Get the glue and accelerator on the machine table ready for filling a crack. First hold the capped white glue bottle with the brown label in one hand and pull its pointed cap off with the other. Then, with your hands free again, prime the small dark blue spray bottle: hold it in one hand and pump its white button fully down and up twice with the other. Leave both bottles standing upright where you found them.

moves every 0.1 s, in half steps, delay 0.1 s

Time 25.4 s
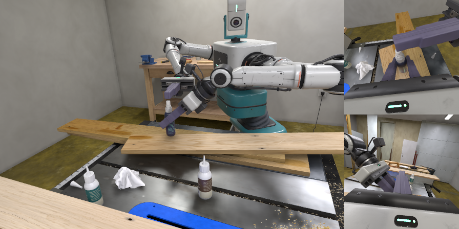C522 R490556423475500403403499525000e497529557 L485582427429564529539500592033e605539386

R499508498
L500498500
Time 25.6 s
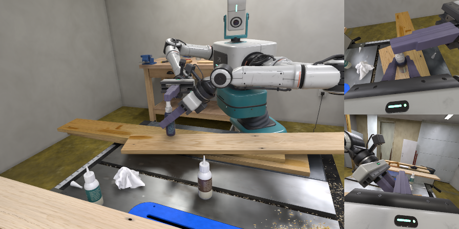C522 R490557422474499403403499526000e497530556 L485582427429564529539500592033e605539386

hold
hold
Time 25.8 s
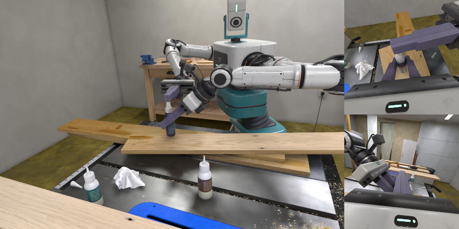C522 R490557422474499403403499526000e496530556 L485582427430565529539500592033e605540386

R500510500
R500518500
R498528501
